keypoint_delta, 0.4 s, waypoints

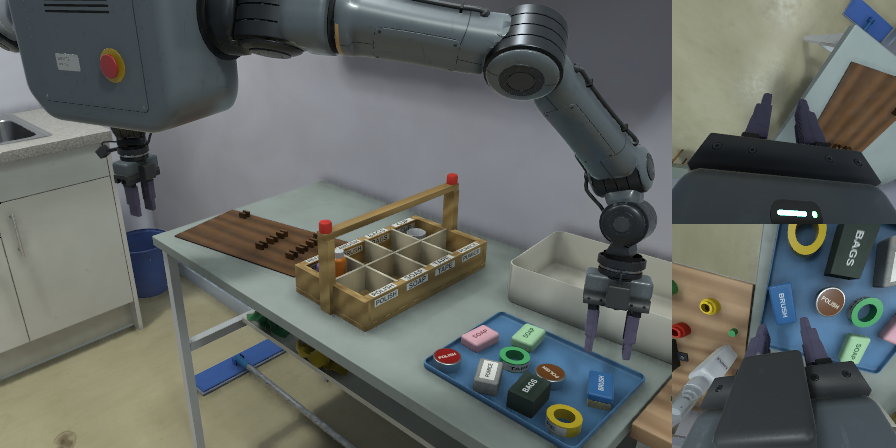R 425 582 806, -8 98 -20, -92 0 39, 45. L -474 520 1314, 0 100 0, 51 1 86, 34. Base. Camera 666, -1 40 92, 100 3 0

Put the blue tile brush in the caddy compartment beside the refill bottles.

R497510493 L500500500 B500500500
